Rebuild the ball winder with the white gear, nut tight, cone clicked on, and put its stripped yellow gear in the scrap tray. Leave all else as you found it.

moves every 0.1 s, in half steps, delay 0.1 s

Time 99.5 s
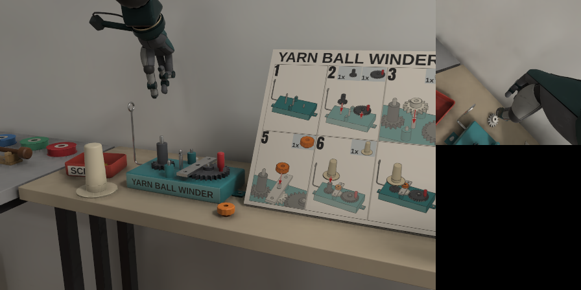C516 R470538488501600503533497594018t516523624i515570626m507544574e436463377

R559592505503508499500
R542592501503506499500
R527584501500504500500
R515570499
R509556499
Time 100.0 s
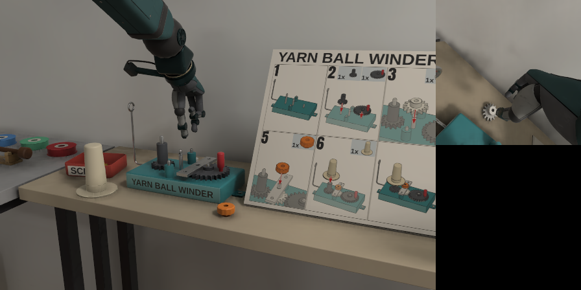C516 R483560489501600503539497592018t516523624i515570626m507544574e444474385

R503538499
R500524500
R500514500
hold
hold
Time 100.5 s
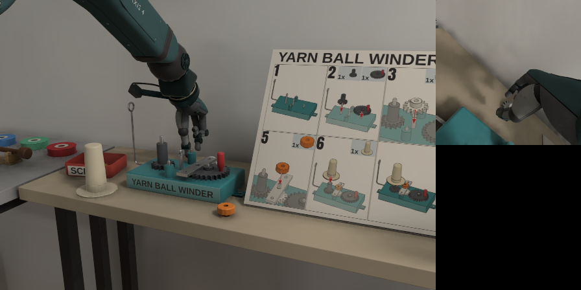C516 R484570489501600503540497592018t516523624i515570626m507544574e445478388

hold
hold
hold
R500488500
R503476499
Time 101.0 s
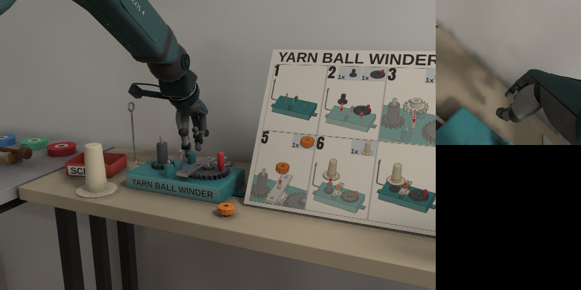C516 R484570489501600503540497592018t516523624i515570626m507544574e445478388

R515470499500502500500
R532474500500504500500
R552490503500508500500
R565510503500510500500
R559524501500508500500
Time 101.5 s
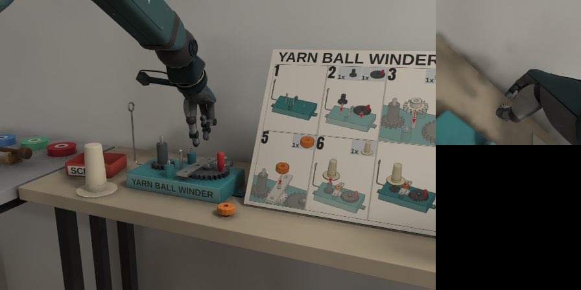C516 R493564489501600503543497590018t516523624i515570626m507544574e449480387

R544528500500506500500
R525524500
R513520500
R504512499
hold
